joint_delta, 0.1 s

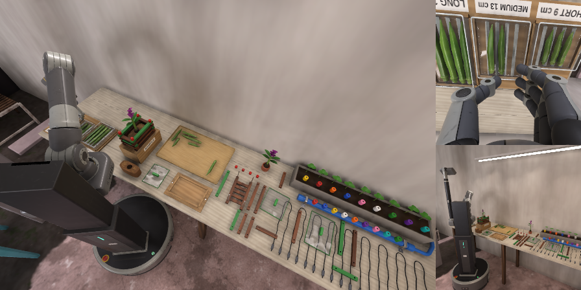R joints -2 55 35 89 -53 57 -23, 611 270 107, 0 0 -100, 51 86 1, 29, tips 0 -27 176, 30 24 179, 0 25 178, -30 25 178. Torso joints 836. Base. Camera -421 -517 1139, 57 -11 -81, -10 -99 6

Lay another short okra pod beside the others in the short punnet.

R569468506554506483464499t500500500i500500500m500500500r500500500 B500500500
